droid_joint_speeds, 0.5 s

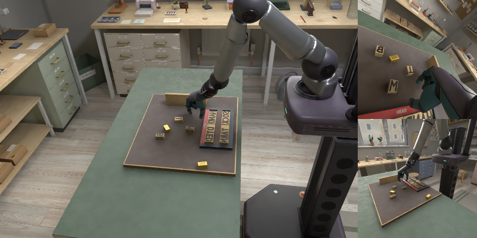R joints -19 50 -26 119 4 -16 32, 512 -66 78, 0 0 -100, 87 -49 0, 27, tips 15 18 125, 15 75 126, 6 43 74, -10 41 66, -22 39 59. Torso joints 779. Base. Camera 336 1000 901, 18 -77 -62, -98 -18 -7

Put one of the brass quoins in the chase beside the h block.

[-0.56, 0.61, -0.67, -0.88, 0.50, 1.14, 0.72, 0.72, 0.000, 0.000, 0.000, 0.000, 0.000, 0.000, 0.000, 0.000, 0.000, 0.000, 0.000, 0.000, 0.000, 0.000, 0.002, -0.001, 0.000, 0.000, 0.000]
